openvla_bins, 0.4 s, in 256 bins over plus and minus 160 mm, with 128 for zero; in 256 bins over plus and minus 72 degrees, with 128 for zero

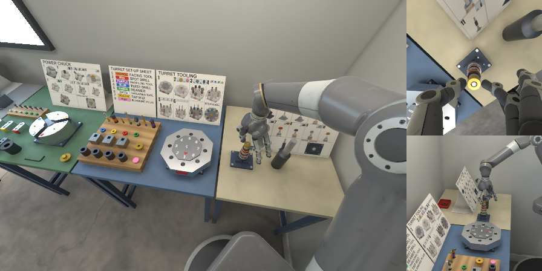R 211 36 757, 0 62 79, 60 63 -49, 32, tips 0 -29 175, 30 100 175, 0 26 177, -30 95 177. Base. Head 46 52. Camera 1636, 0 -61 -79

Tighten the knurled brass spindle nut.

128 128 128 128 77 64 57 128 128 128 128 141 118 128 129 129 128 145 117 128 128 128 128 128
